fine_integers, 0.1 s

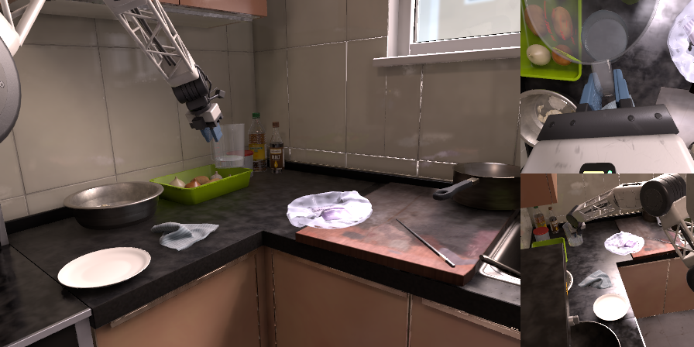R 899 544 254, 48 8 -87, 28 -96 6, 22. Camera 92 -402 413, 71 66 -23, 67 -74 -5
89860,54422,25362,-29975,-4528,-7851,2194

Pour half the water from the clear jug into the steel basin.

85489,53784,25616,-29187,-6945,-7531,0
